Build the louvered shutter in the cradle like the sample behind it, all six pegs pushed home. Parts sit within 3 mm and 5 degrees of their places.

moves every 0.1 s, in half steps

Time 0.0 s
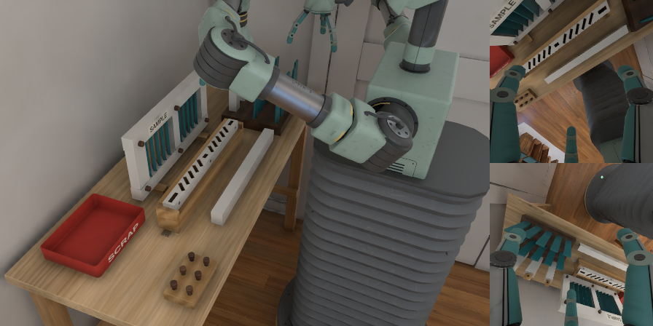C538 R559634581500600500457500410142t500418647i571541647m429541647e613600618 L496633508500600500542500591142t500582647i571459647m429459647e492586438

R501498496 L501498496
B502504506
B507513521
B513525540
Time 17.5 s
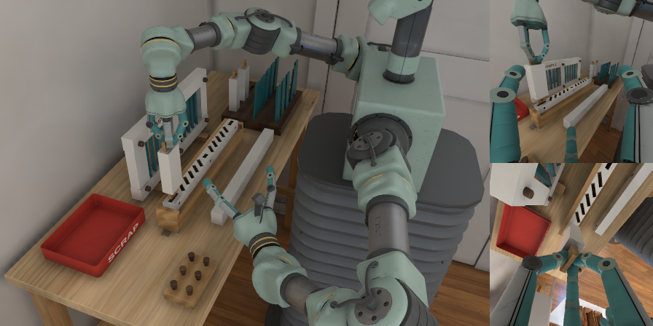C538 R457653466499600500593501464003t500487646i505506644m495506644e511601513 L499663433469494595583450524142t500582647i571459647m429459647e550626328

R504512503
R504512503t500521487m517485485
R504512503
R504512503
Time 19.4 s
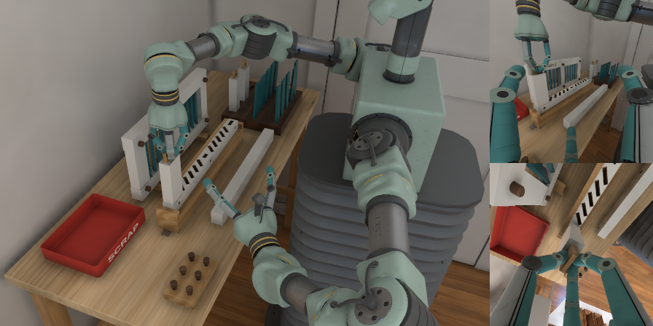C538 R457662466498600500593502465003t500487646i505506644m494506644e510606515 L499663433469494595583450524142t500582647i571459647m429459647e550626328

Rt500501500i499500500m501500500
Rt500499500i501501500m499501500
Rt500498500i502501500m498501500
Rt500497499i503501499m497501499
Rt500494499i507503500m493503500
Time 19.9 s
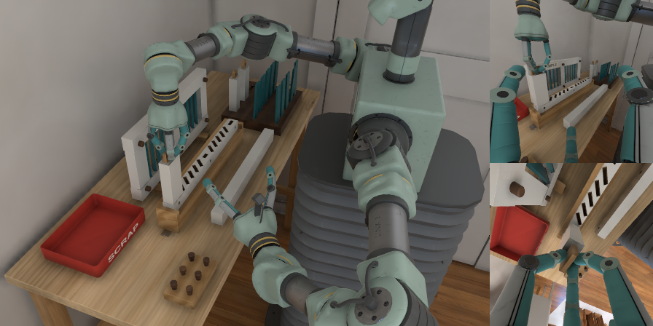C538 R457662466498600500593502464010t500483646i508508644m491508644e510606515 L499663433469494595583450524142t500582647i571459647m429459647e550626328

Rt500493500i510503502m491503502
Rt500496500
Rm495501502
Ri503500501m497501501
Ri502500501
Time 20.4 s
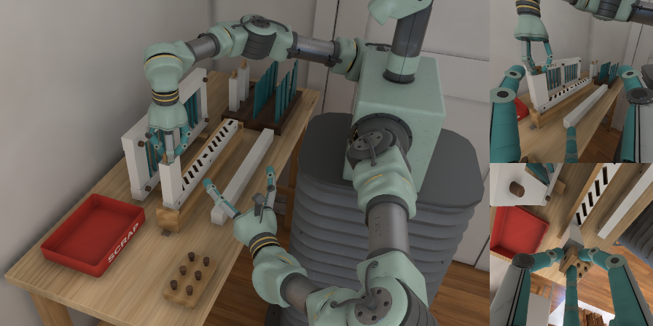C538 R457662466498600500593502465026t500478646i518510646m482511647e510606515 L499663433469494595583450524142t500582647i571459647m429459647e550626328

hold
R504496503
R504490503
R504476503
R504456503
R513450520498500500500
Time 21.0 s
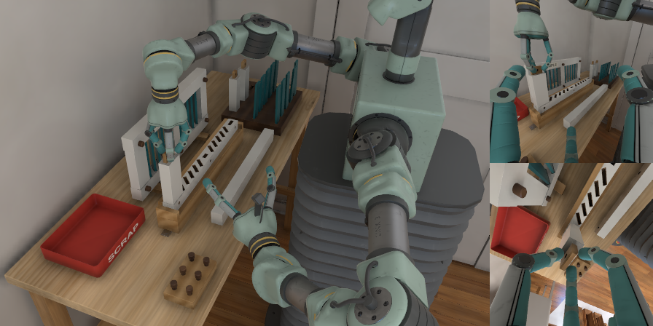C538 R457659467498600500593502464027t500478646i518511647m482511647e510605515 L499663433469494595583450524142t500582647i571459647m429459647e550626328

R529458555
R546478591496500501500e504488626
R558494621496500501500
R566504637494500501500
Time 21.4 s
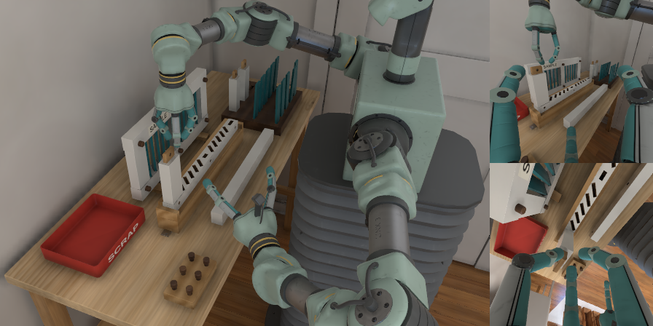C538 R460655474498600499593502464027t500478646i518511647m482511647e511601529 L499663432469494595583450524142t500582647i571459647m429459647e550626328

R569508641
R571510639496500499500
R571510637496500501500
R571510639
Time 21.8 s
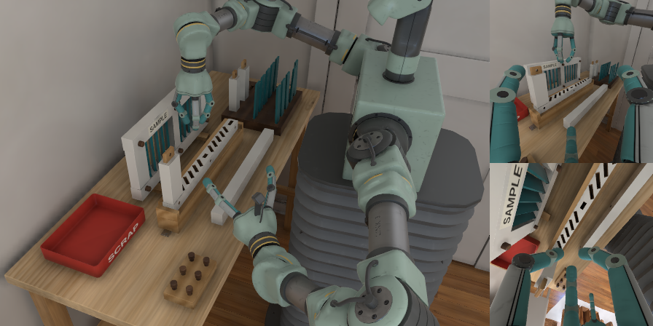C538 R471657497497600497593502464027t500478646i518511647m482511647e517602554 L499662433469494595583450523142t500582647i571459647m429459647e550626328

R571512641496500501500
R569512643496500499500
R569512641496500499500
R569512641496502499500
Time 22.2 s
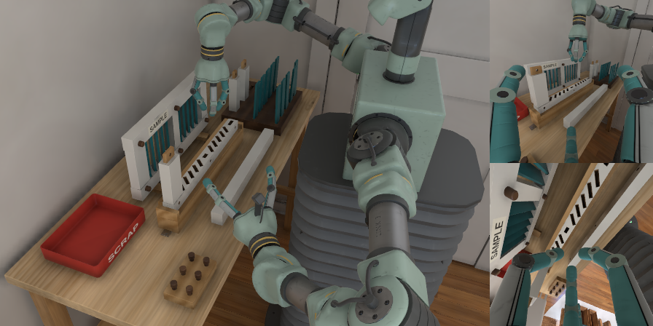C538 R481659518496600494593502464027t500478646i518511647m482511647e528605576 L499663433469494595583450524142t500582647i571459647m429459647e550626328

R569512641496502499500
R569510641496502499500
R569510641496500501500
R569510639496500501500
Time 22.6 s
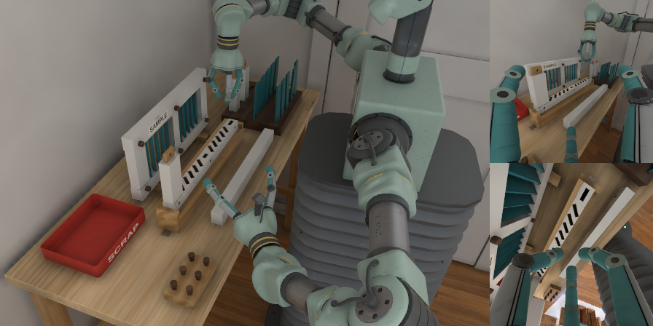C538 R491660539496600492593501463027t500478646i518511647m482511647e544608592 L499663433469494595583450524142t500582647i571459647m429459647e550626328

R569512639496500501500
R569512641496500499500
R569512641496500499500
R569510641496500499500
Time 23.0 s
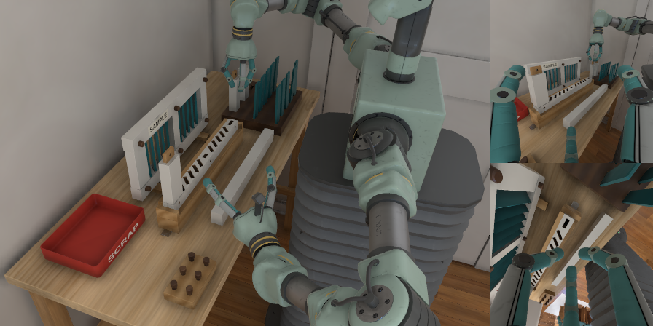C538 R500662560495599489593500463027t500478646i518511647m482511647e562611604 L500662433469494595583450524142t500582647i571459647m429459647e550626328

R569512641496500501500
R569512639496500501500
R567514637496500501500
R560524618
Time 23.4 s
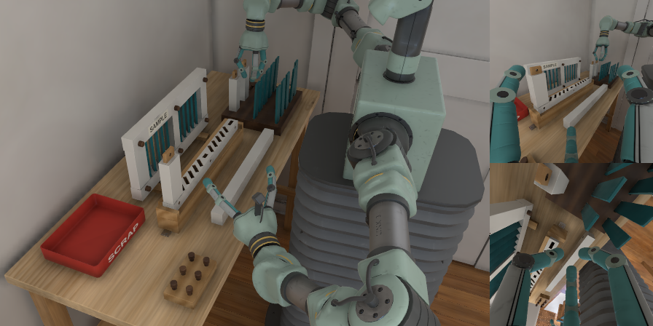C538 R510665581495599487593500463027t500478646i518511647m482511647e580615611 L500662433469494595583450524142t500582647i571459647m429459647e550626328

R544538587
R529542553
R514532526500500500500
hold
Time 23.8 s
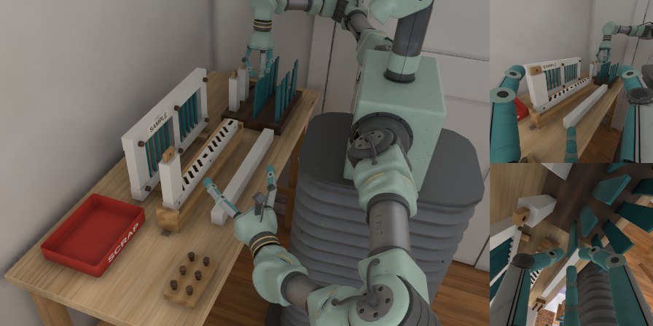C538 R516670592495599486593500464027t500478646i518510647m482511647e588619612 L500662433469494595583450524142t500582647i571459647m429459647e550626328

hold
hold
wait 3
R500498498
R499498496
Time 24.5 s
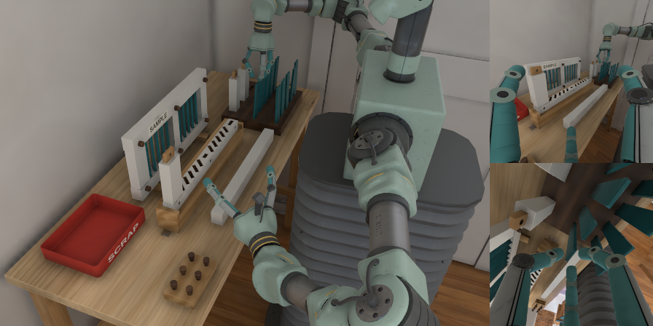C538 R516671592495599486593500463027t500478646i518510647m482511647e588619612 L500662433469494595583450524142t500582647i571459647m429459647e550626328

hold
hold
hold
hold
R506514499
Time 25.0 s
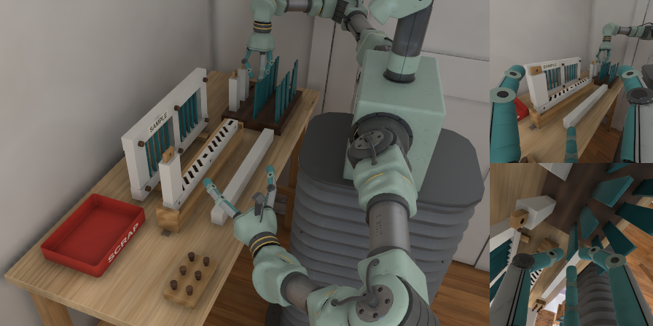C538 R515671592495599486593500463027t500478646i518510647m482511647e588619612 L500662433469494595583450524142t500582647i571459647m429459647e550626328

R508530497
R510546497
R510548497t500503500i496498500m504498500
R504536501t500504500m504497500
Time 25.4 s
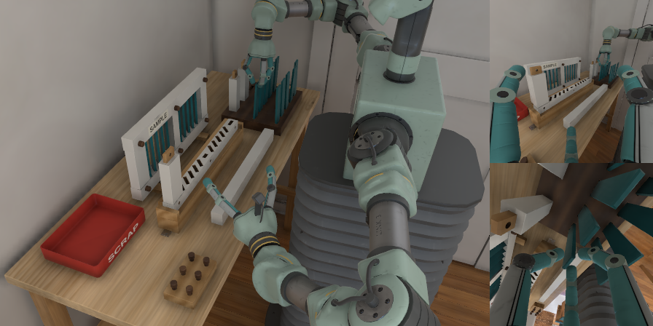C538 R516677591495599486593500464025t500479646i518510647m482511647e589621613 L500662433469494595583450524142t500582647i571459647m429459647e550626328

R498522502i496497500m504497500
R496508501t500504501i497498500m503498500
R496502501t500502500i497498499m503498499
Rt500507497i490495495m510494495
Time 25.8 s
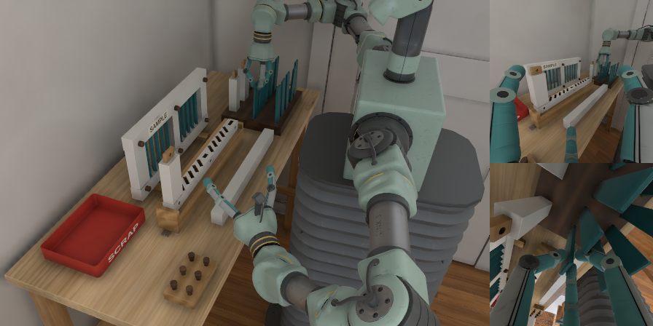C538 R516680592495599486593500463015t500484647i513507647m487508647e588622613 L500662433469494595583450524142t500582647i571459647m429459647e550626328

Rt500502499i497499499m503499499
Rt500506498i493496497m507496497
Rt500512494i489492493m511493493
Rt500515492i485490490m515490490
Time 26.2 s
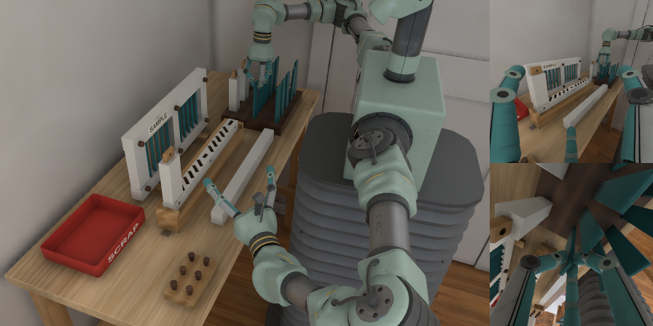C538 R516680592495599486593500463004t500486645i507505644m493505644e588623613 L500662433469494595583450524142t500582647i571459647m429459647e550626328

Ri488491491m512490491
Rt500514493i489490492
R502492498
R502476498m511490492
R502452498t500515492
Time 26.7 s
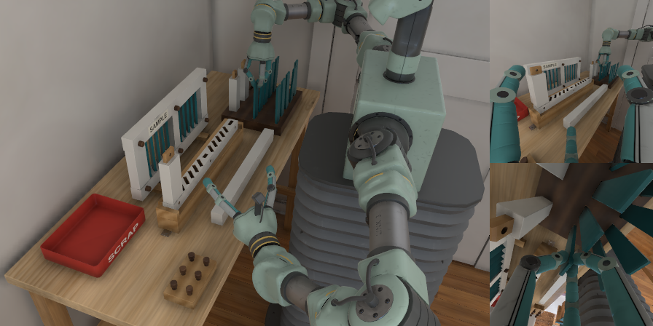C538 R516678592495599486593500463003t500487645i506505643m494505643e588622613 L500662433469494595583450524142t500582647i571459647m429459647e550626328

R502426500
R501404496
R494388483500498500500i490489492m510489492
R483384461500494500500
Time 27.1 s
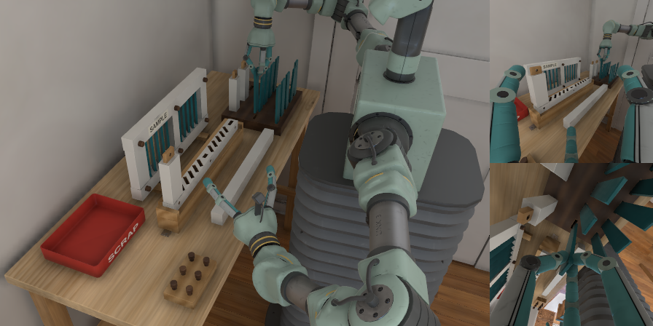C538 R515665591494599486593500464003t500487645i506505644m494505644e588618612 L500662433469494595583450524142t500582647i571459647m429459647e550626328

R466406428500486500500
R450436398500480500500e417452476
R441468376500476500500
R434486365500474500500
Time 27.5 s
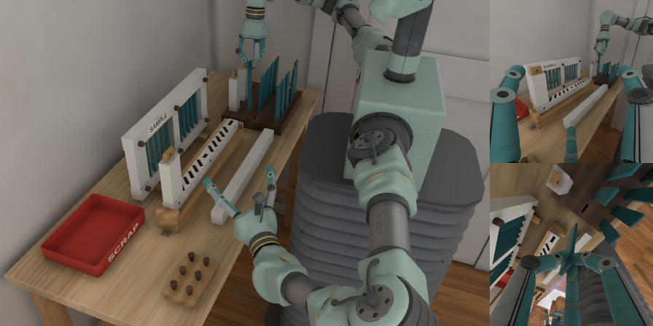C538 R508655577496599486596500473002t500487645i506505643m494505644e577611609 L499662433469494595583450524142t500582647i571459647m429459647e550626328

R433494361500472500500i491488492m509488492
R433498359500472500500
R433498359500472500500
R433498359498472500500
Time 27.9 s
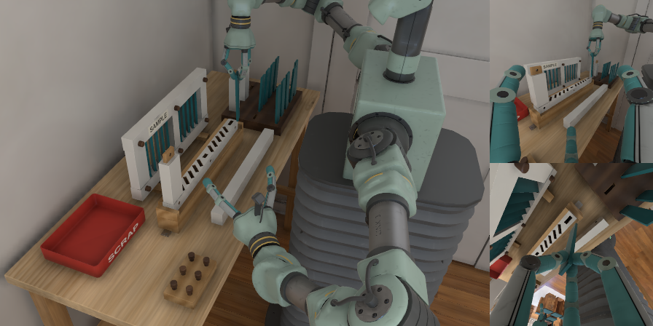C538 R498655556498599486599500487002t500487645i506504643m494504644e560608603 L499663433469494595583450524142t500582647i571459647m429459647e550626328

R433498359498472502500
R433498361498472502500i492488493
R433498361500472502500
R433498361500472502500t500514493i487492491m513492491
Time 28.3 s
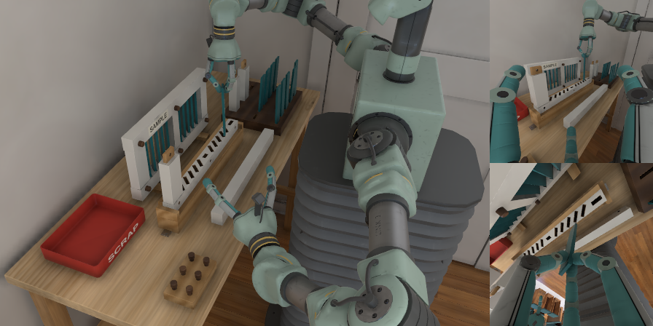C538 R488655538500599485600500500002t500487645i506504644m494504644e542606591 L499663433469494595583450524142t500582647i571459647m429459647e550626328

R433498361500472500500
R433498361500472500500
R433498361498472502500
R433500361498472502500
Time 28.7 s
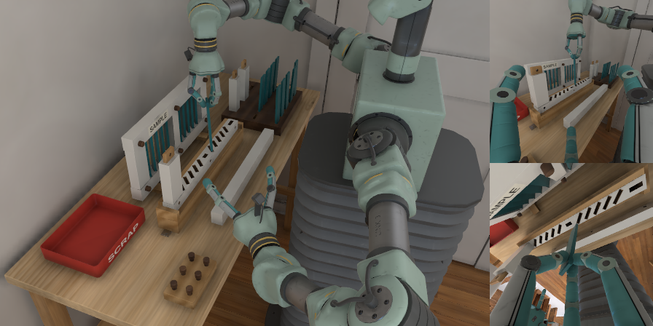C538 R477655514503599486599500516002t500487645i506505644m494505644e527604574 L499663433469494595583450524142t500582647i571459647m429459647e550626328

R433498361498472502500
R433498361500472502500
R435498361500472502500
R436498366500474502500
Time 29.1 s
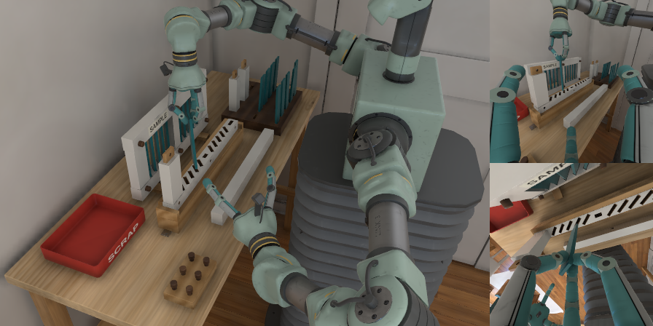C538 R467655496505599486596500529002t500487645i506505644m494505644e516604553 L499663433469494595583450524142t500582647i571459647m429459647e550626328

R446502385500478502500
R458504409500482502500
R476504444
hold
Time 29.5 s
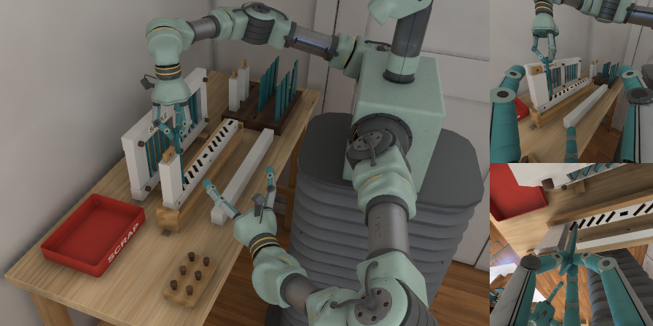C538 R459656479506599486592500539002t500487645i506505644m494505644e511604534 L499663432469494595583450524142t500582647i571459647m429459647e550626328

R497500492
hold
hold
hold
hold
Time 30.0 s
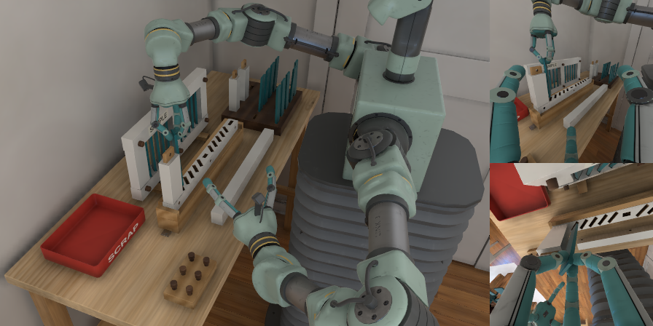C538 R459656479506599486592500540002t500487645i506505644m494505644e510604532 L499662433469494595583450523142t500582647i571459647m429459647e550626328

hold
hold
R505496505
hold
hold
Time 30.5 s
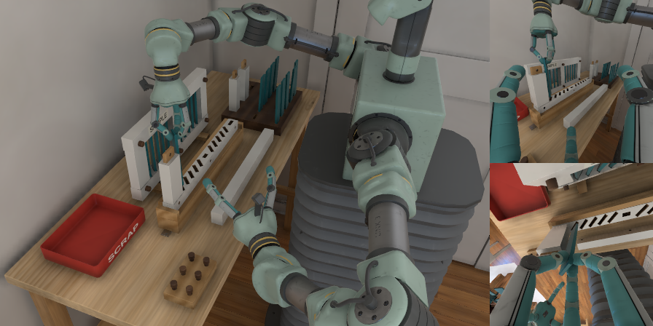C538 R459656479506599486592500539002t500487645i506505644m494505644e510604532 L499663433469494595583450524142t500582647i571459647m429459647e550626328

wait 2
R504500503
R504506503
R506510503498500502500
R506514503
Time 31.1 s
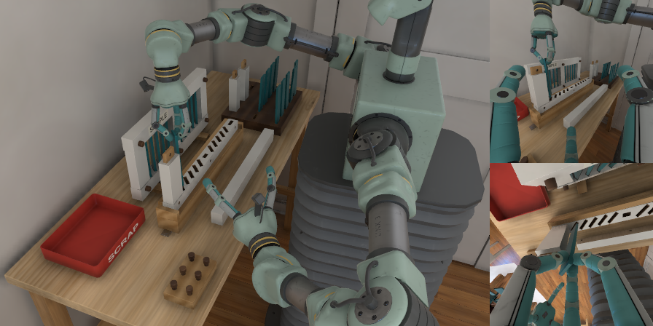C538 R459657479505599486592500539002t500487645i506505644m494505644e510605533 L499663433469494595583450524142t500582647i571459647m429459647e550626328

R506514503
R504514503
R504514501
R504514501
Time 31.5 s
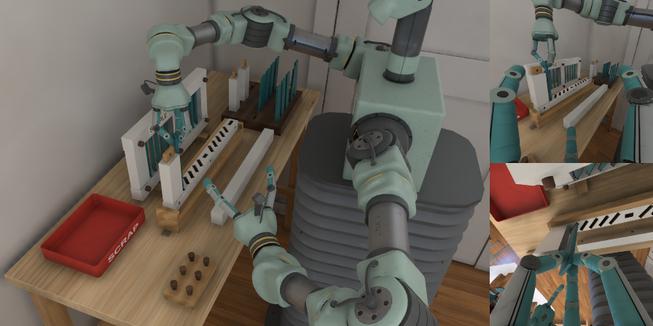C538 R459660479505599485592501539002t500487645i506505644m494505644e510606534 L499663433469494595583450524142t500582647i571459647m429459647e550626328

R504514501
R504514503
R504514503
R504514503
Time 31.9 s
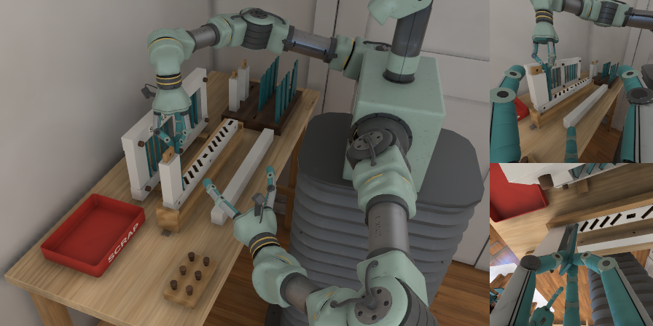C538 R459662479505599485592501539002t500487645i506505644m494505644e510608535 L499663433469494595583450524142t500582647i571459647m429459647e550626328

R504514503
R504514503
R506510503
hold
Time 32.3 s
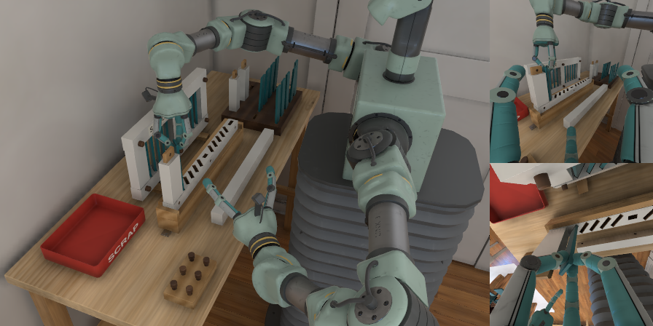C538 R459665479505599485592501539002t500487645i506505644m494505644e509609535 L499663433469494595583450524142t500582647i571459647m429459647e550626328

R504502501
hold
hold
hold
hold
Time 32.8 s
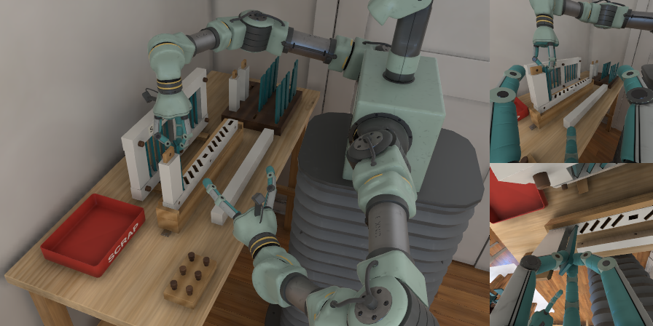C538 R459665479505599485592501539002t500487645i506505644m494505644e509610535 L499663433469494595583450524142t500582647i571459647m429459647e550626328

Rt500512494i489492492m511492492
Rt500505497i498497497m502497497
Rt500496500i508503502m492503502
Rt500493501i511505503m489505503
Rt500493501i512505503m488505503
Rt500496501i507503502
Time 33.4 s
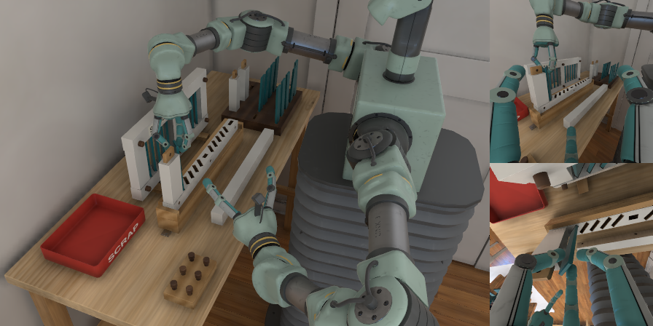C538 R459665479505599485592501539023t500480646i516510646m484510646e509610535 L499663433469494595583450524142t500582647i571459647m429459647e550626328

Ri503501501m497501501
hold
Rt500501500m501500500
Ri499500500
R504494503
R502488502
R502470502
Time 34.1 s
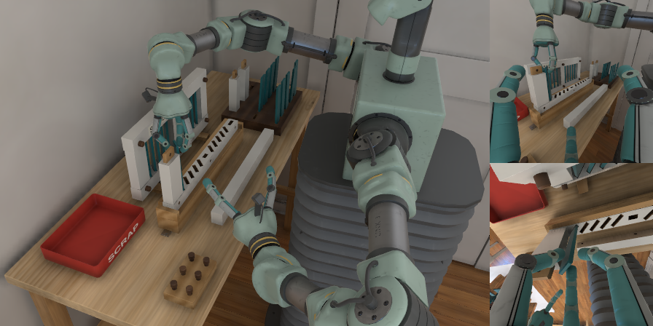C538 R459665479505599485592501539024t500480647i517510647m482510647e509610535 L499663433469494595583450524142t500582647i571459647m429459647e550626328

R502446502
R517440521500504500500
R543454555500512500500
R568478590500520500500t500499500
